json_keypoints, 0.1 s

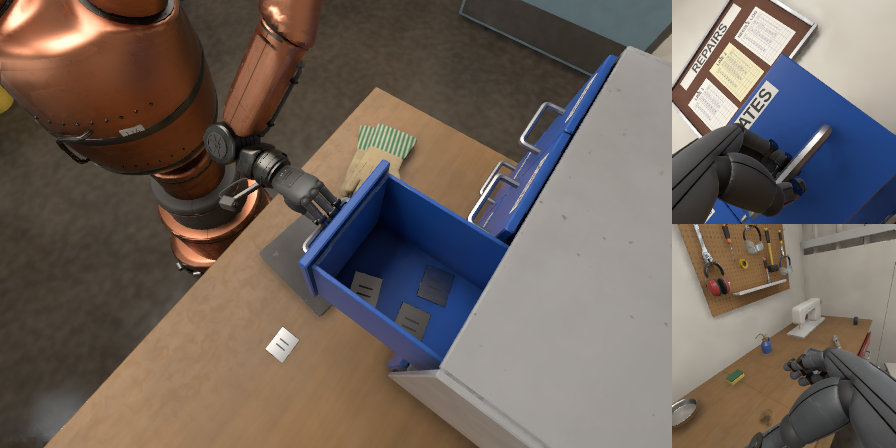R 540 -85 478, 41 72 -55, 86 -51 -2, 81, tips 13 -10 103, 18 89 104, 3 90 105, -11 90 102. L 478 418 279, 55 53 -65, -46 -45 -76, 1, tips 13 -30 103, 18 -45 105, 4 -42 103, -10 -43 102. Camera 699 405 793, -40 5 -92, 14 99 -1
{"right": {"points": [490.1, -171.6, 544.4, 496.4, -59.4, 478.7, 583.1, -110.3, 477.2], "thumb": [12.5, -10.3, 103.3], "index": [17.8, 89.0, 104.3], "middle": [3.3, 89.6, 105.3], "ring": [-10.6, 89.9, 102.2]}, "left": {"points": [412.9, 354.5, 356.6, 473.5, 413.6, 271.0, 483.1, 423.1, 286.9], "thumb": [12.9, -29.6, 103.1], "index": [17.5, -44.7, 104.5], "middle": [3.6, -41.5, 102.6], "ring": [-10.1, -43.4, 101.9]}}

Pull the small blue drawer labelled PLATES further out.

{"right": {"points": [489.9, -171.7, 544.4, 496.2, -59.5, 478.8, 583.0, -110.4, 477.2]}, "left": {"points": [412.4, 354.0, 356.8, 467.5, 407.9, 262.3, 487.8, 427.9, 295.8], "thumb": [13.0, -20.1, 103.7], "index": [17.8, -57.0, 105.6], "middle": [3.6, -55.8, 104.6], "ring": [-10.2, -55.1, 101.6]}}
